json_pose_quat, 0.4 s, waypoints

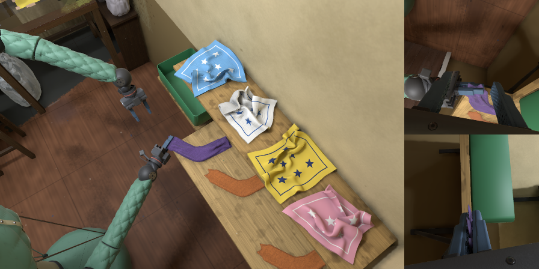R 811 175 782, 89 46 0, -9 16 98, 5. L 753 324 861, 4 -53 -84, 100 9 -1, 58. Base. Camera 624 -423 2079, 23 37 -90, 83 -55 -2
{"right": {"position": [0.811, 0.175, 0.782], "rotation": [0.424, 0.310, 0.635, 0.567], "gripper": 0.005}, "left": {"position": [0.753, 0.324, 0.861], "rotation": [0.204, 0.648, 0.709, -0.190], "gripper": 0.058}, "base": [0.000, 0.000, 0.000]}

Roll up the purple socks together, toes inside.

{"right": {"position": [0.812, 0.176, 0.781], "rotation": [0.423, 0.311, 0.634, 0.568], "gripper": 0.002}, "base": [0.000, 0.000, -0.001]}
